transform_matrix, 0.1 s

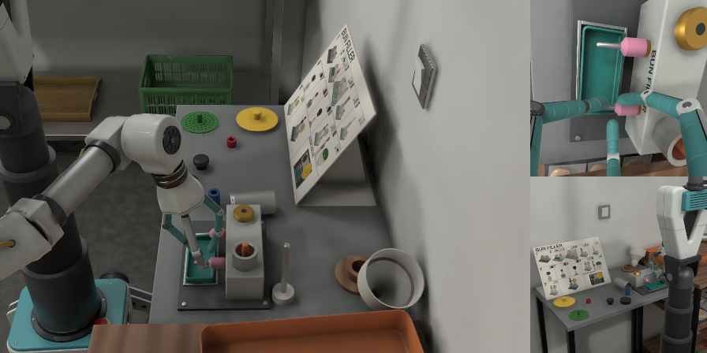R 382 -248 28, 27 -1 -96, 86 -45 25, 23, tips 0 -20 197, 14 -3 197, -20 3 198. Camera 396 -1047 897, 9 76 -64, 100 -9 3
matrix: 0.432 0.859 0.274 0.382 0.895 -0.446 -0.013 -0.248 0.111 0.251 -0.962 0.028; gripper: 0.023; thumb: 0.000 -0.020 0.197; index: 0.014 -0.003 0.197; middle: -0.020 0.003 0.198

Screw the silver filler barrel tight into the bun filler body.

matrix: 0.281 0.929 0.242 0.373 0.957 -0.291 0.004 -0.205 0.074 0.230 -0.970 0.047; gripper: 0.030; thumb: 0.000 -0.024 0.198; index: 0.020 0.007 0.198; middle: -0.021 0.009 0.198
